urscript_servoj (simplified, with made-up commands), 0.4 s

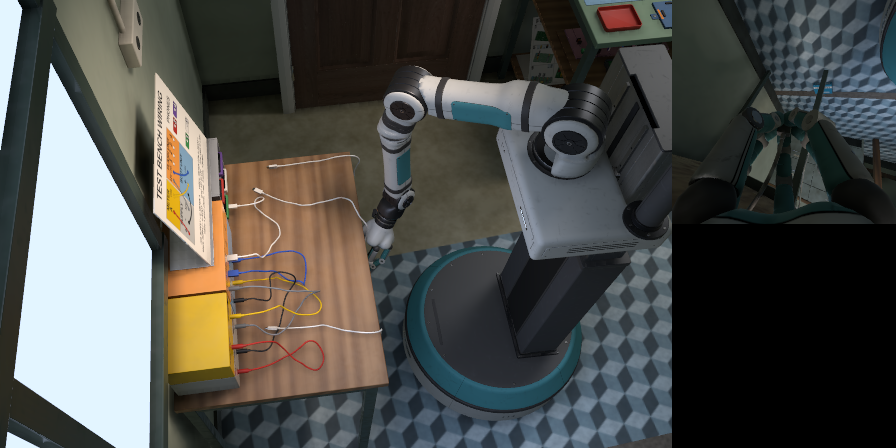R joints 29 96 90 -64 -37 -84, 464 -68 626, 42 39 -82, -48 86 16, 9, tips 0 -12 146, 10 -4 147, 9 12 147, -6 9 147, -13 -4 147. Torso joints 848. Base. Camera 626 781 2360, -5 -49 -87, -99 11 0
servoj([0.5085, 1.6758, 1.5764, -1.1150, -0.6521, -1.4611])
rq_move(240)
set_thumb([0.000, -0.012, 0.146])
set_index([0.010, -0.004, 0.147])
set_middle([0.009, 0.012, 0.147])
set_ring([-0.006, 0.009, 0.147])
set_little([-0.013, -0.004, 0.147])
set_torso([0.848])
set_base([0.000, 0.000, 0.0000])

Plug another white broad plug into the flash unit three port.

servoj([0.5583, 1.4877, 1.8656, -1.0456, -0.6478, -1.5111])
rq_move(255)
set_thumb([0.000, 0.000, 0.139])
set_index([-0.007, 0.003, 0.136])
set_middle([-0.004, -0.006, 0.134])
set_ring([0.004, -0.007, 0.134])
set_little([0.005, 0.003, 0.136])
